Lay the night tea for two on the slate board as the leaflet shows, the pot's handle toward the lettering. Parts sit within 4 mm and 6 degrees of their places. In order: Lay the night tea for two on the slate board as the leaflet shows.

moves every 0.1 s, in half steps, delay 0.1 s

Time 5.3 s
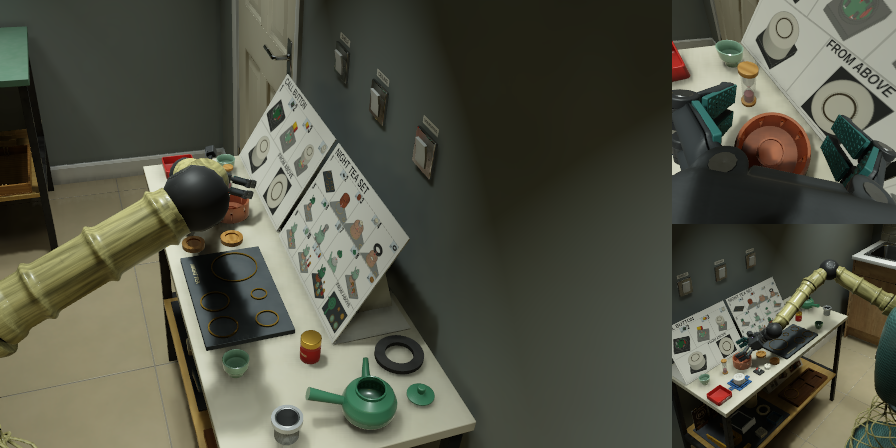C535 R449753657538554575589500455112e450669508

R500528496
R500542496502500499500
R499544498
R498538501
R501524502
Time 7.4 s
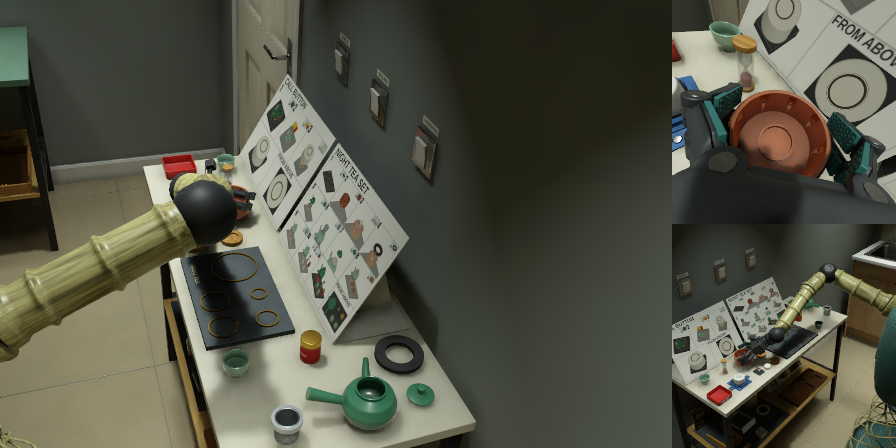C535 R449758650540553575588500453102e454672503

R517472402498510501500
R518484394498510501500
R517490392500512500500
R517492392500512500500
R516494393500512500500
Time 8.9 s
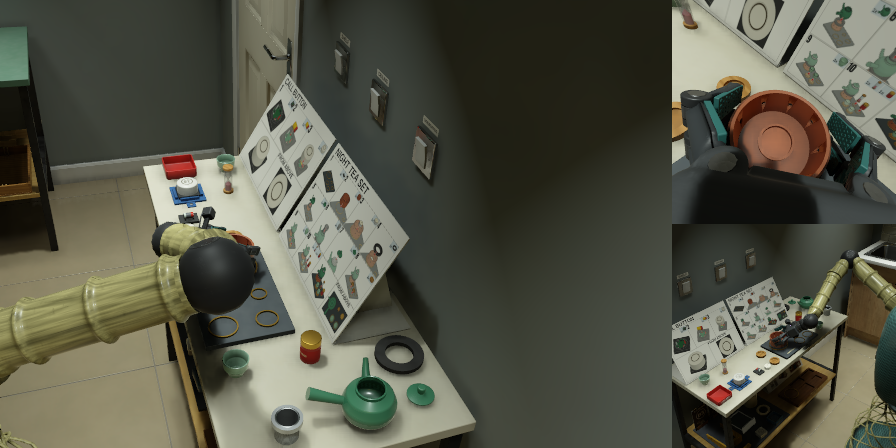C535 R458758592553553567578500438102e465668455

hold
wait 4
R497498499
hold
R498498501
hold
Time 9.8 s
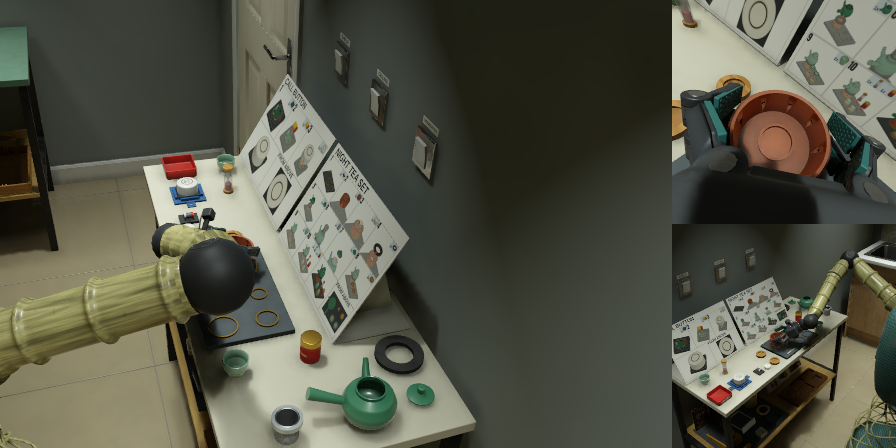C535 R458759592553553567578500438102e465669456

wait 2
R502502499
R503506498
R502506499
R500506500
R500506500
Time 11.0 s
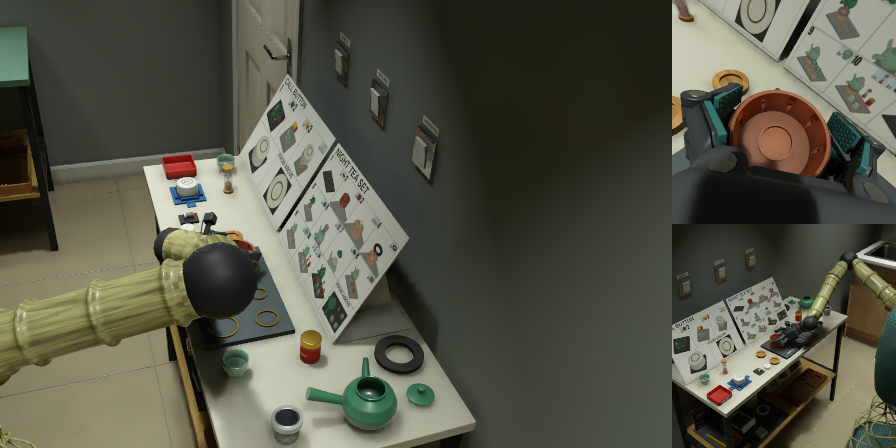C535 R459762592553553567578500438102e466671456

R498500501
hold
R498500501500500500510
hold
hold
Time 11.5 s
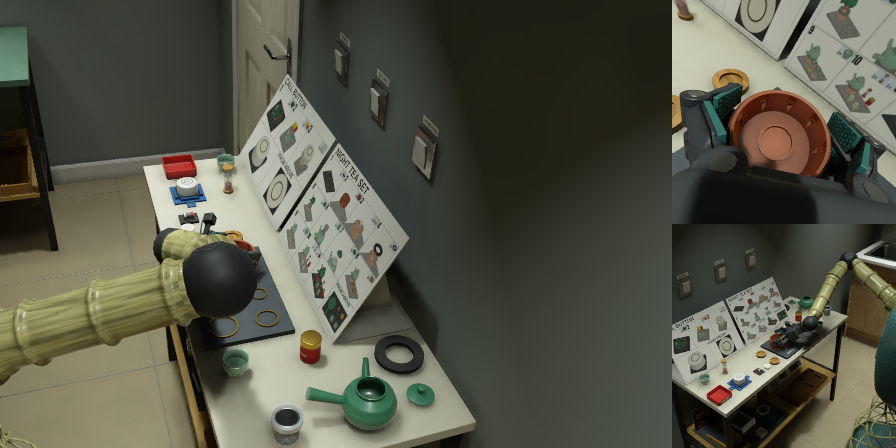C535 R459762592553553566578500438112e466671456

R500500500
hold
hold
R500486500
R500472500
R498452501498500501500
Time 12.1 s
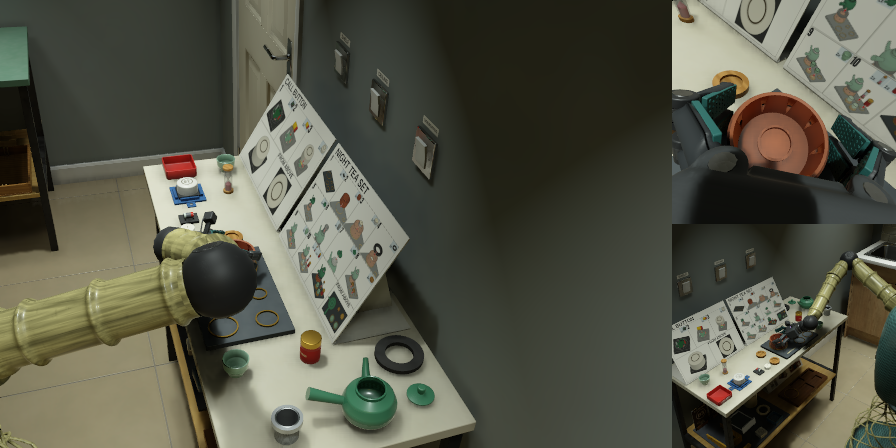C535 R459759592553553566578500438112e466669455

R493442504496498500500
R479452520488492503500
R465470534479484504490
R458486543474480504500
R457494544471478506477
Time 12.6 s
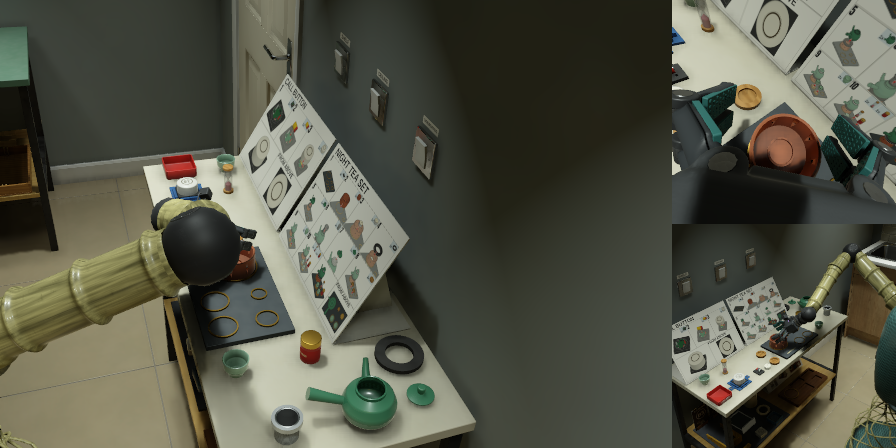C535 R453749598544563564584495447102e457653461

R458500538469478507500
R461500536469476507484
R465502534469476507500
R466500533469478507484
R466502533471478506500e477490550
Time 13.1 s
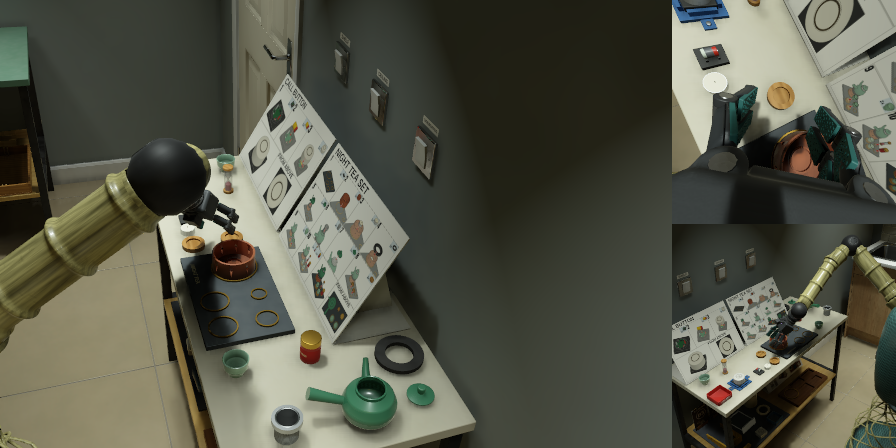C535 R443749608527582551594488468064e443636479

R466502533471478506489e501518542
R467504530469476507500
R465502531469476507497
R464504532471476506500
R465508534471476506500
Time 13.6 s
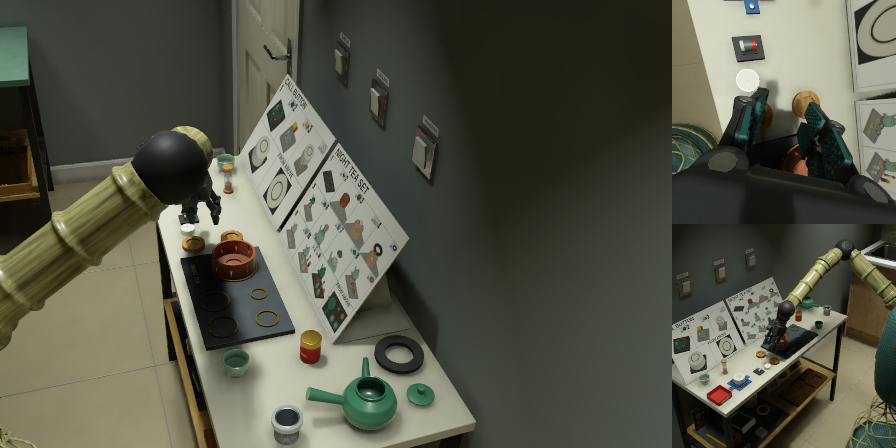C535 R433750617513594531599489493050e444644491

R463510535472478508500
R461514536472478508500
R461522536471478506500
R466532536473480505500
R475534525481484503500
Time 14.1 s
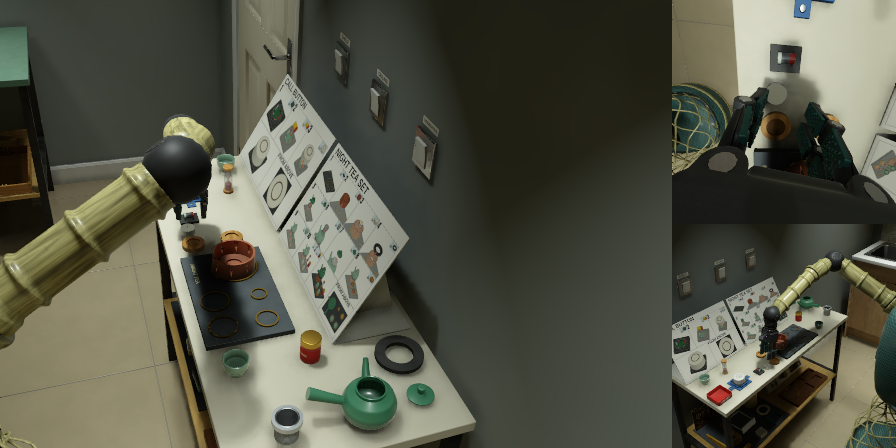C535 R423755627502600506599497515050e441657511

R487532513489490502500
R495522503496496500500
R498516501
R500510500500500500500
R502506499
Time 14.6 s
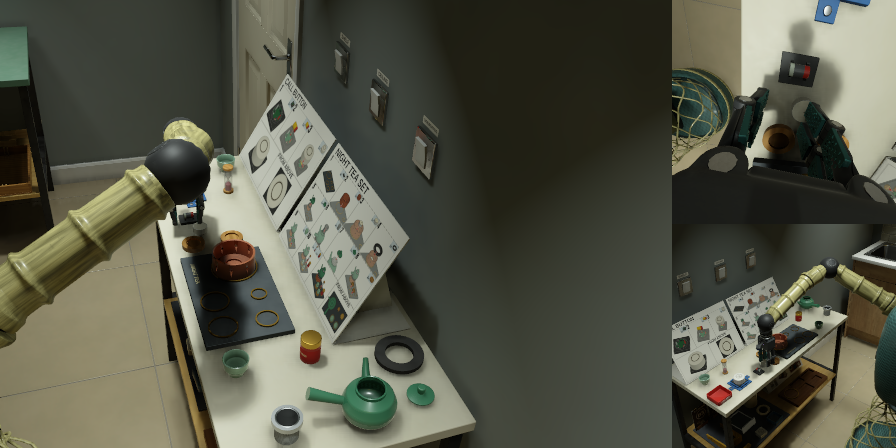C535 R421761628501600501598499520050e440661516

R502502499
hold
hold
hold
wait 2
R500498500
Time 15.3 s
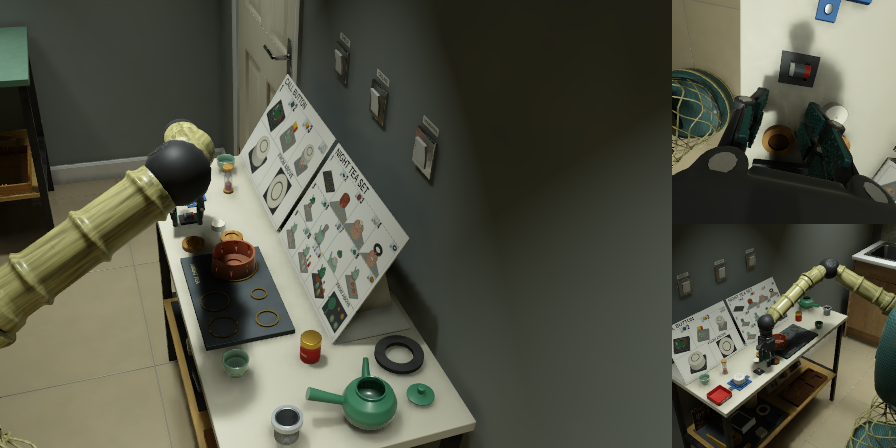C535 R422761628501600501598499520050e441661516

R500494500
R500488500
R498480501
R498472501
R499468498
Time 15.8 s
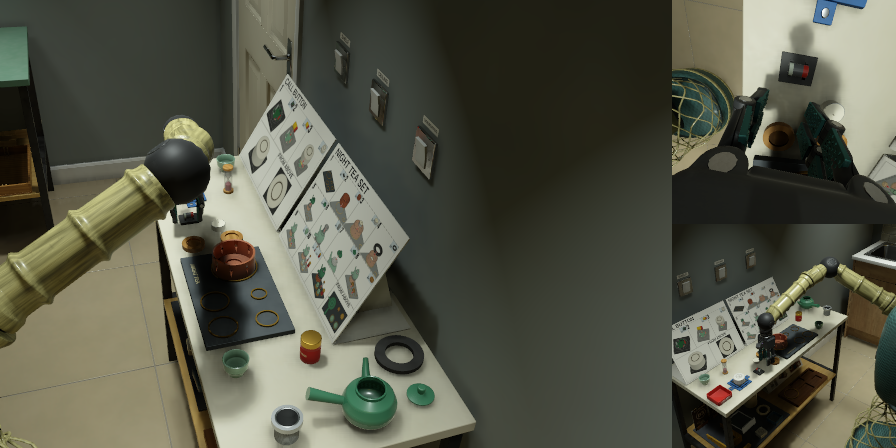C535 R421757628501600501598499520050e440660515

R499472498
R500480500
R501486502
R500490500
R497492499
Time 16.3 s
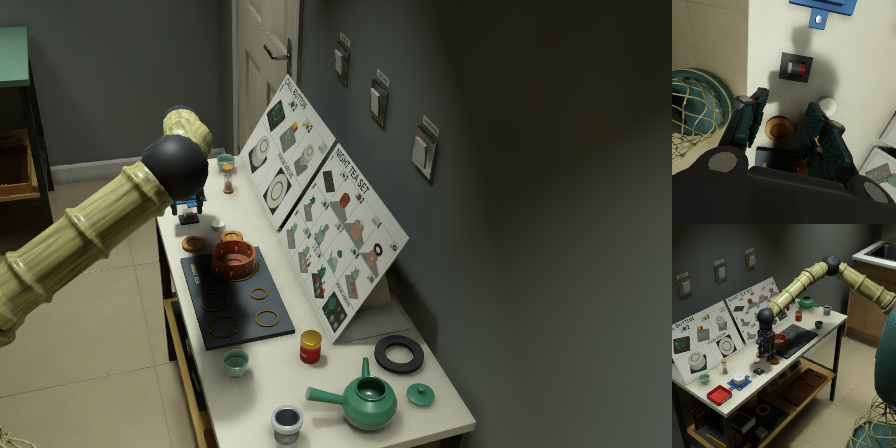C535 R422752628500600501598499520050e440657514

R498494501
hold
R500500500
hold
hold
R511502503500498500500
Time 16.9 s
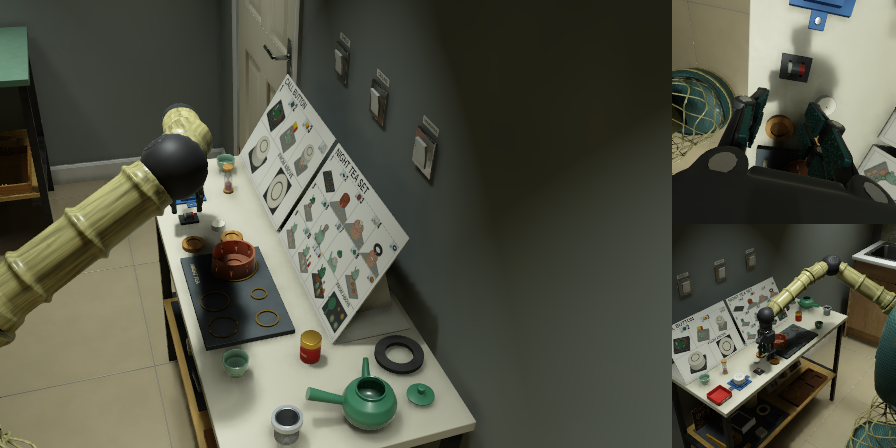C535 R422751628500600501598499520050e440657514

R526506507500494500500
R547510515500488500500
R563514522500482500500
R568522521500480500500
R561528518499482498500
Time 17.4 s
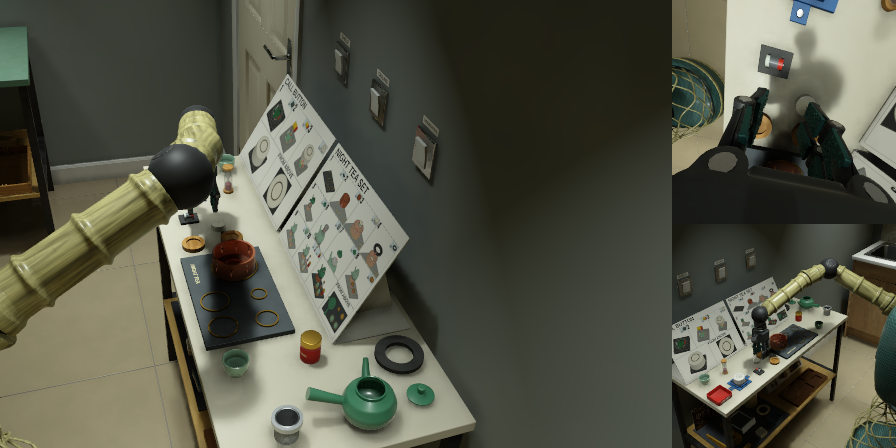C535 R435755632500600501595500532050e443665516

R539528513499488498500
R520524509502492499500
R507518503
R503512501
R498508501
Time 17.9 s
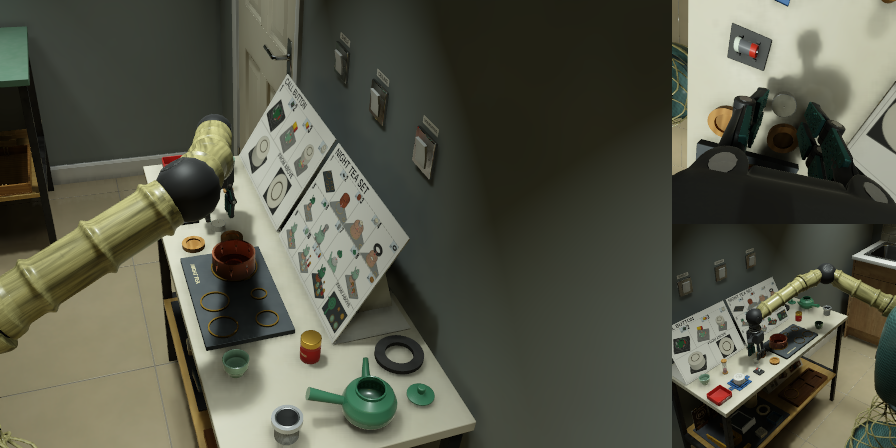C535 R441761634500600501592499538050e444671517

R498506501
hold
hold
hold
R499514498
R499528498
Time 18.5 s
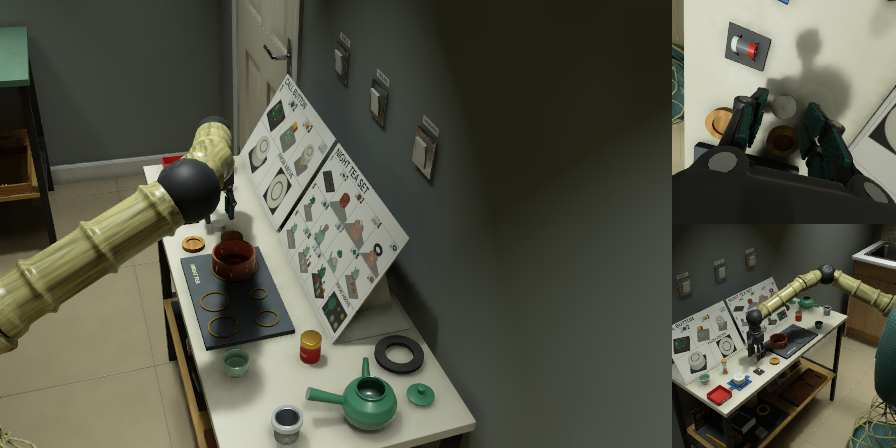C535 R441762634501600501592499538050e445671518

R500532500e498510508
R500524500
R498516501
R500510500
R500506500
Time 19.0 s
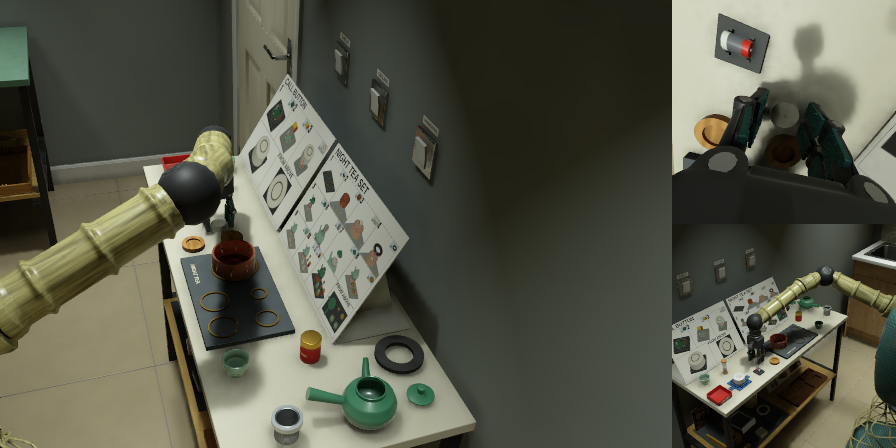C535 R440768634501600501592499538050e445674519

hold
R499500498500500500477
hold
hold
R500498500
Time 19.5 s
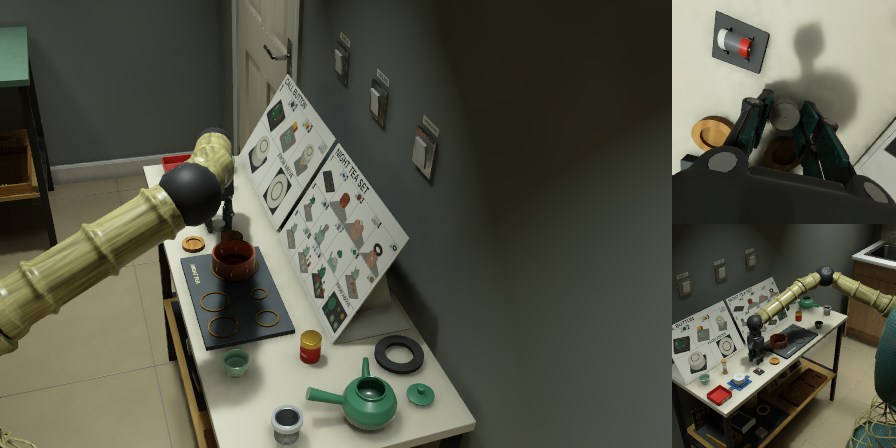C535 R440769634500600501592499538035e445674519

hold
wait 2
R500488500500502500500
R501472497500504500500
R503450486500512500500
R508434471500520500500
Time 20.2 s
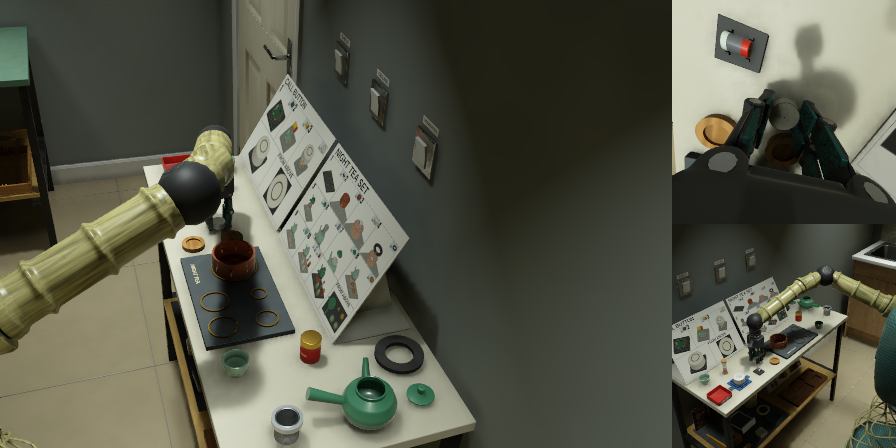C535 R441765633501600501593499536035e445670517

R517434452500528500500
R524446437498534501500
R525460430498538501500
R524472428498538501500
R524478428500536500500
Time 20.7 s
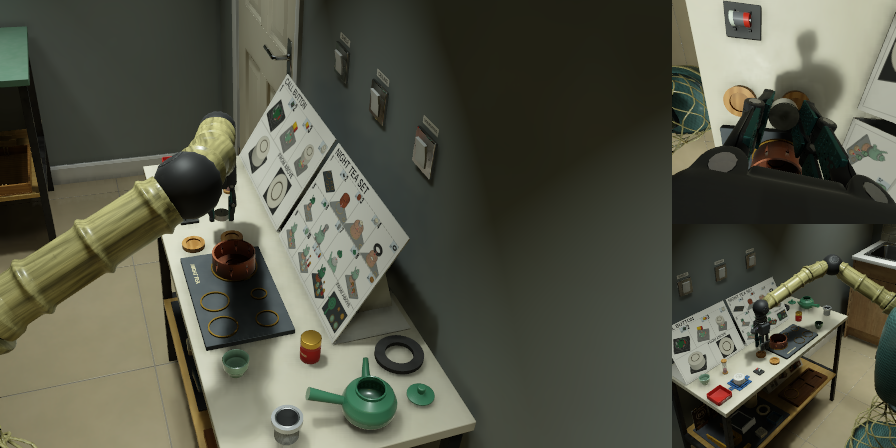C535 R446751618501600501600499507035e448658500

R525482427500536500500e509462435
R528486424498538501500e508464434
R528490421498536501500e509468431
R528502421498532501500
R526516425498528501500
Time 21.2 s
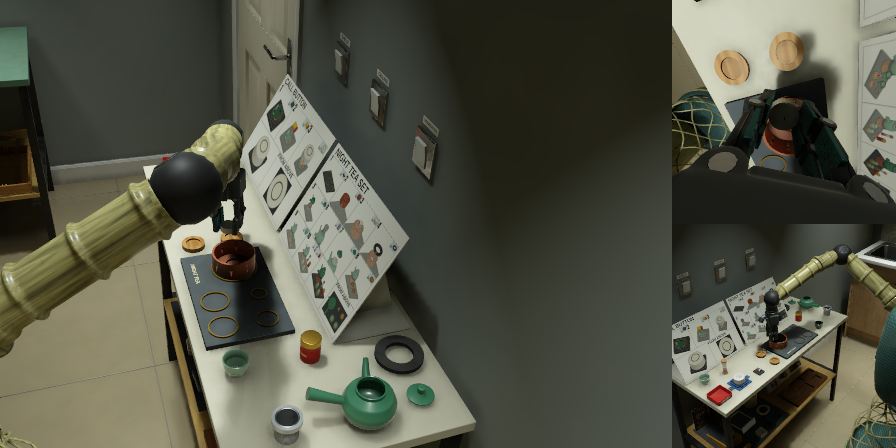C535 R453747598501600501596499473035e451649482

R517536452500520500500
R508550479500512500500
R501548494
R502536499
R500522500
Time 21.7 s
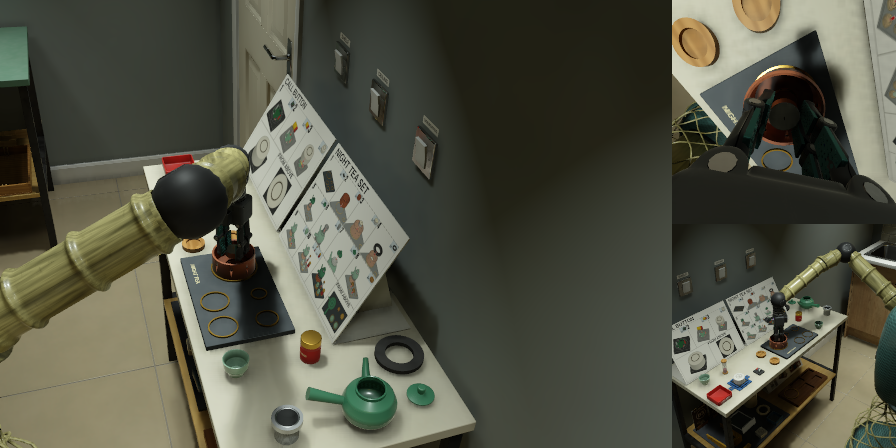C535 R456757589501600500592500461035e453651478

R500514500
R498510501
R500506500
hold
hold
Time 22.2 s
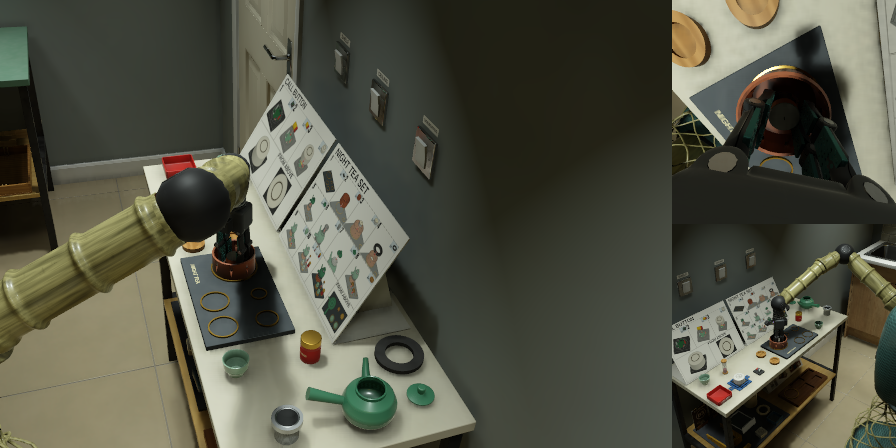C535 R457761589501600501592500461035e454653478

hold
R498502501
R498506501
R500508500
R500510500
R500510500
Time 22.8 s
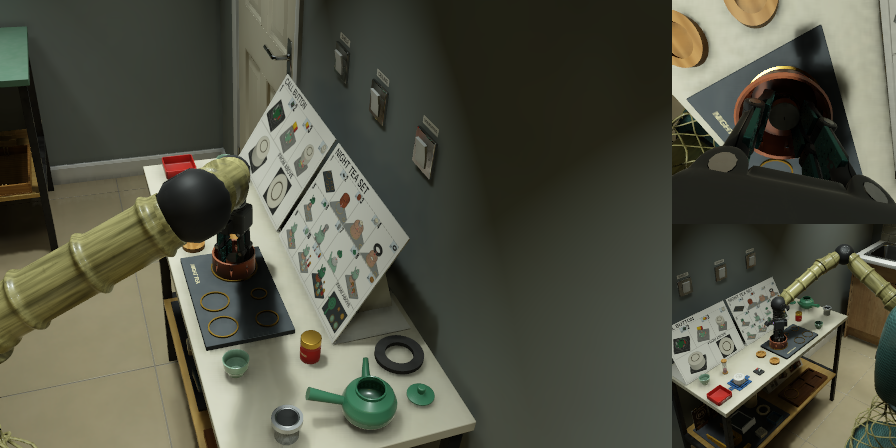C535 R457762589501600501592500461035e454653479

R500510500
R500508500
R498506501
R498504501
hold
hold
R500500500
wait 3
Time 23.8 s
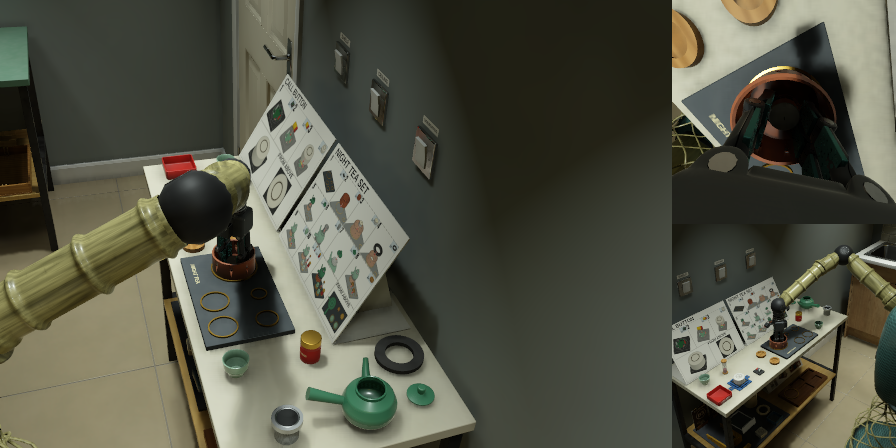C535 R457764589501600501592500461035e454654479

R500500500500500500510
R500500500500500500507
hold
hold
hold
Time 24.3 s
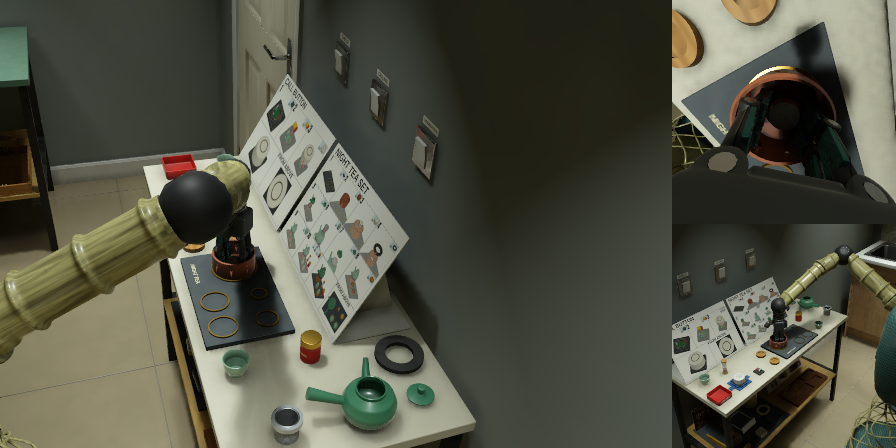C535 R457764589501600501592500461042e454654479

hold
R498490501
R498482501
R497476499
R499474498
R500472500
R500472500
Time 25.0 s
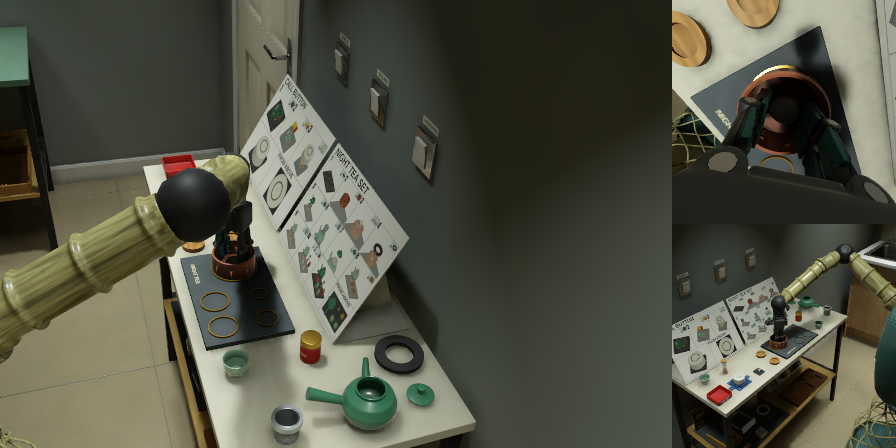C535 R456759588501600501592500461042e453652478

R500472500
R501472497502500499500
R506468487509500499500
R510464475516500499500
R516462462525498498500
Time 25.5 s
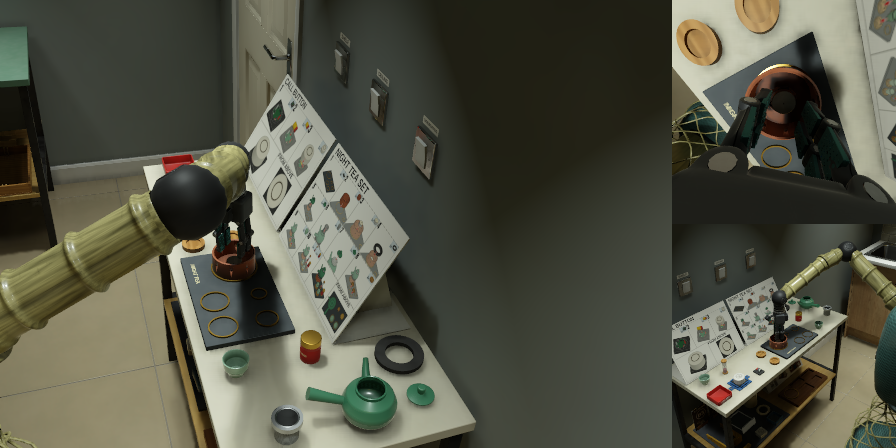C535 R457751587501600505592501461042e453648469

R518464458535498499500
R522472460538498500500
R524478463538498500503
R525484468538498500500
R527486469538498500503
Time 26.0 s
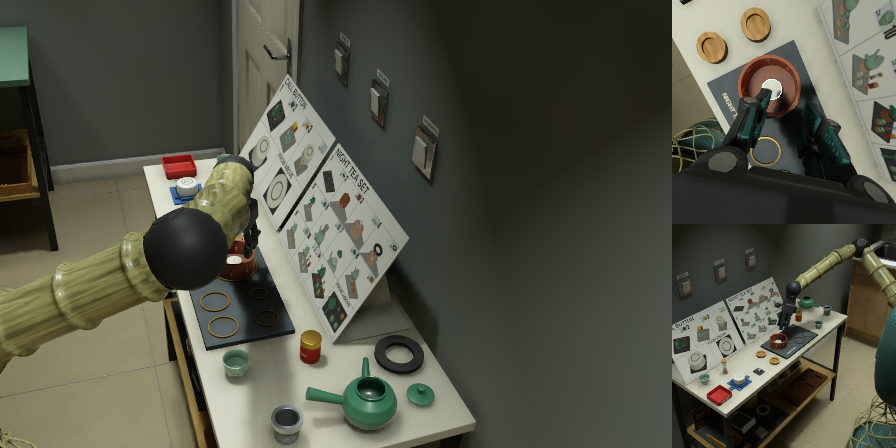C535 R463743576502593536593512464046e458653438

R532488468538496500500
R533490470538496500506
R536492468539496499500
R543490463538496497511
R555490452536496497500
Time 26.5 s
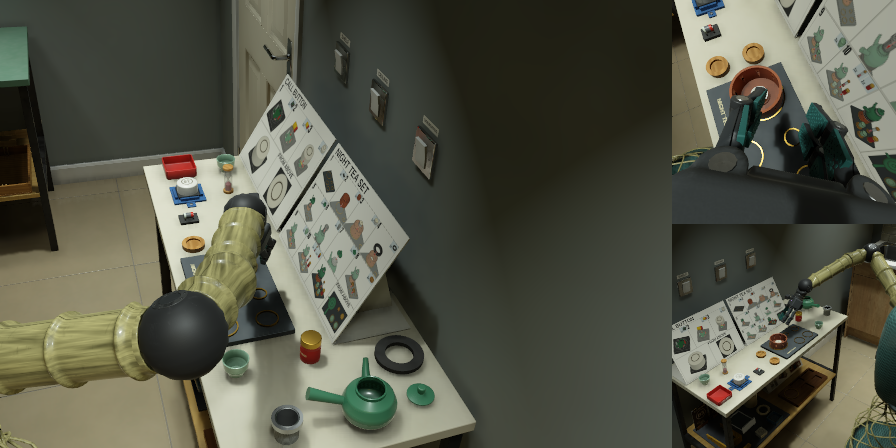C535 R473740567502575567594522473057e460669410

R567492441530496495515
R577492435522498493500
R585492432516498492517
R585494432509498492500
R585498432504500491515
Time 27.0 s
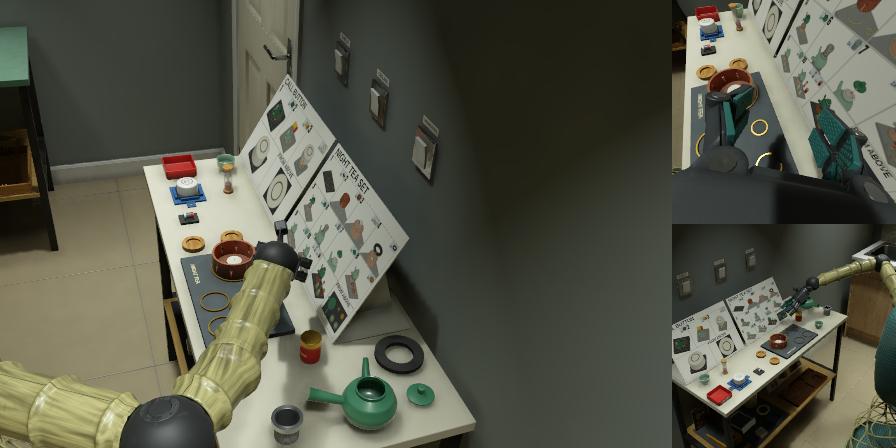C535 R493738550504558581596521481094e457690387

R586498434500502488500
R586498434497502488508
R587500436495504489500
R590502436494506490500
R590506441492506491500
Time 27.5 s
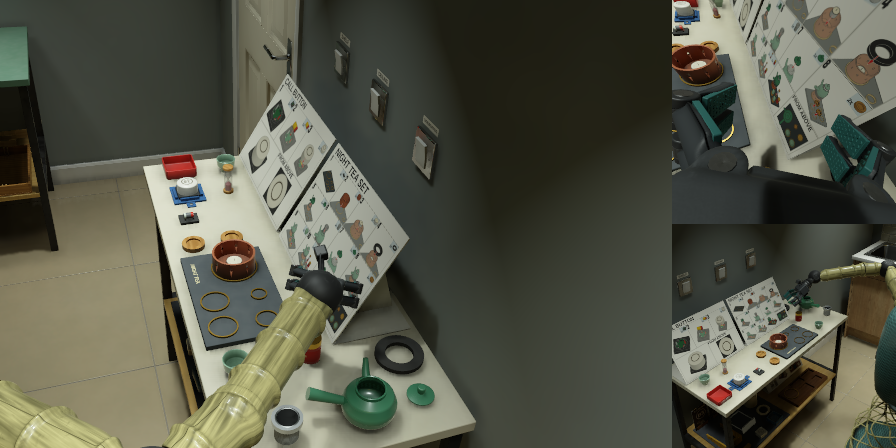C535 R516738532511559580597511479111e453696379

R593510444492506491500
R594516450495506492500
R593524460496506490500
R583538486
R569548511501504494500
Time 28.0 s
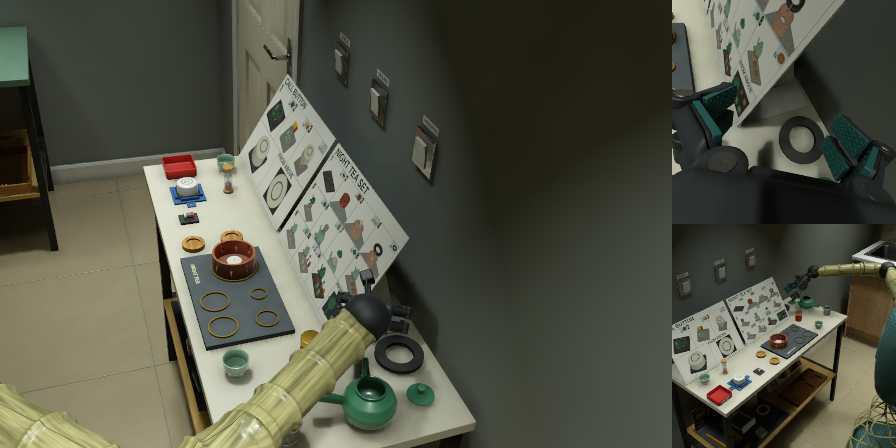C535 R541743518519562577597502475111e456699382

R552556531503504493500
R540558534504502495500
R524550527505500497500
R512536516
R503522508503502498500
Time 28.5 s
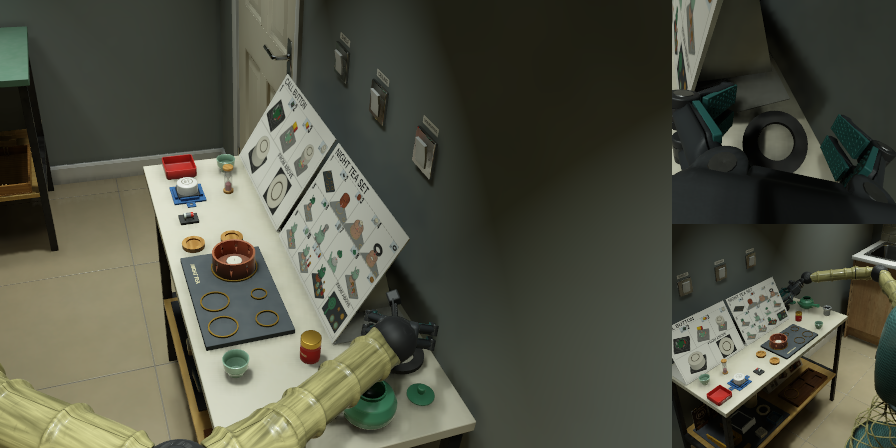C535 R553757524521559578597500474111e461705391

R498514504
R498510501
R498504501
hold
hold
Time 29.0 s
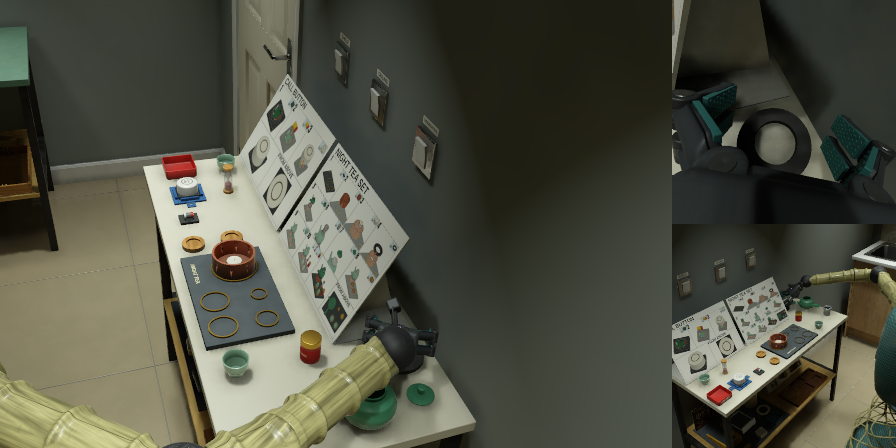C535 R554760524522557579596500473111e461706391

hold
R501514502
R504528502
R502532503
R501526502
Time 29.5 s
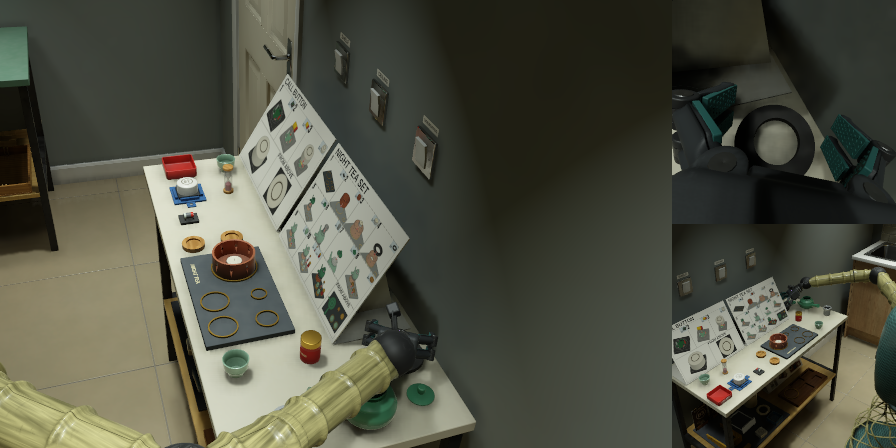C535 R554765525522558579596500473111e462708392

R498516501
R498510501
R498504501
hold
R498498501500500500486
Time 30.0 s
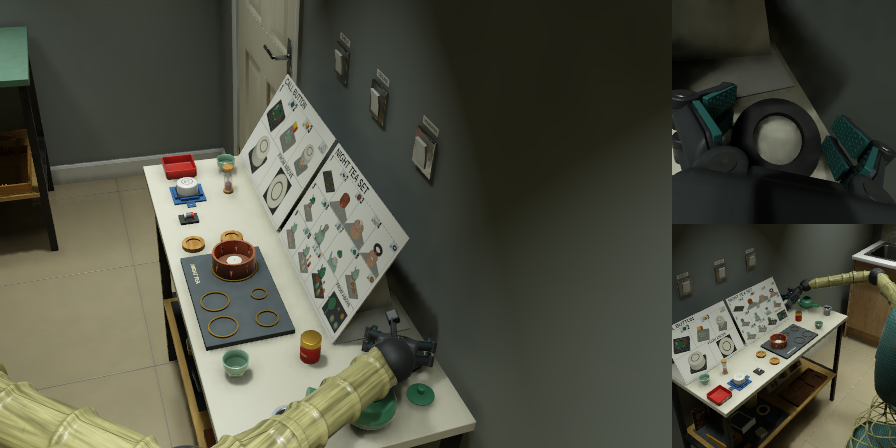C535 R554768525522557579596500473112e462709392

hold
hold
R498500501
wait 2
R498490501
R498478501
R494462499
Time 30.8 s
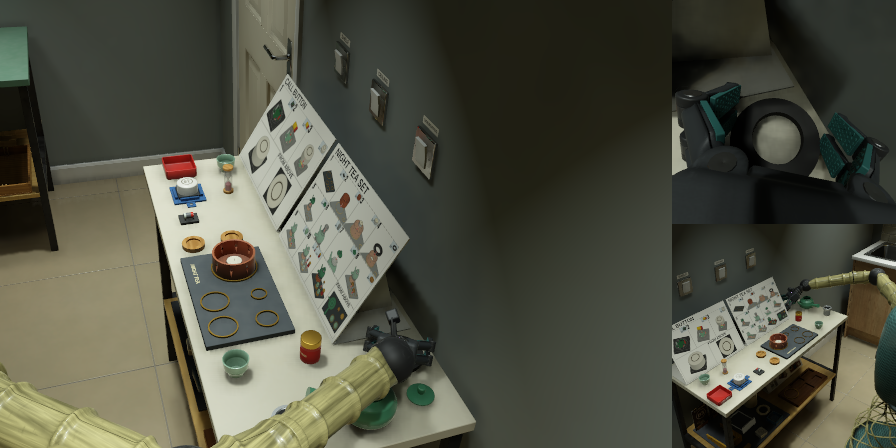C535 R554767525522558579596500473106e462709392

R487448494499502498500
R480434487
R471424480500504500500
R458418474500506500500
R449414471500506500500
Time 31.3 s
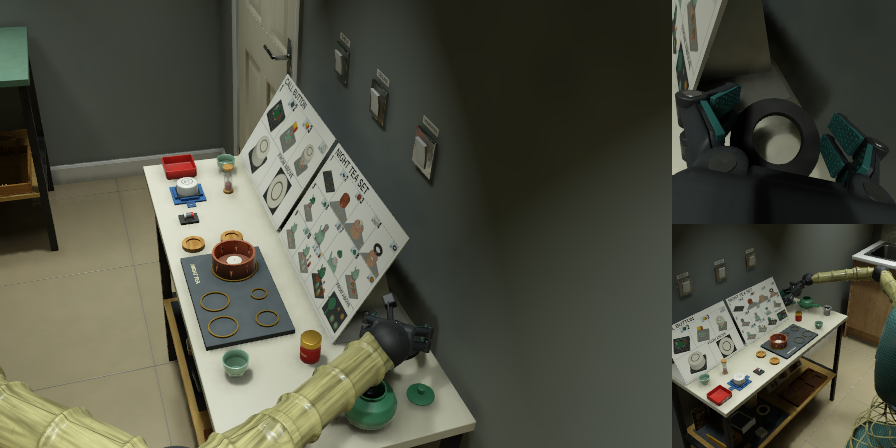C535 R549752521525557578595500470106e457701383

R440418476498506501500
R432428486498506501500
R421440510500506500500
R413454531500508500500
R409472547500508500500
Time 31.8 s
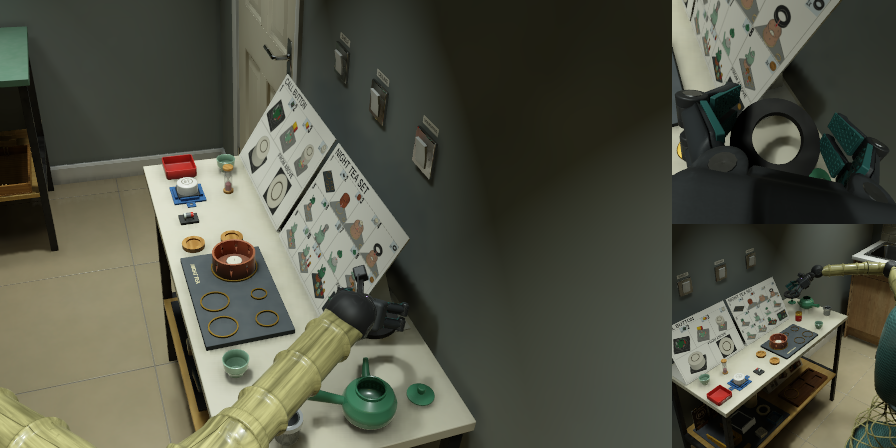C535 R531733519530558576593499464106e449694373

R410484559500508500500
R413492564500508500500
R415498568499508503500
R416504569499508503500
R420506572500510500500
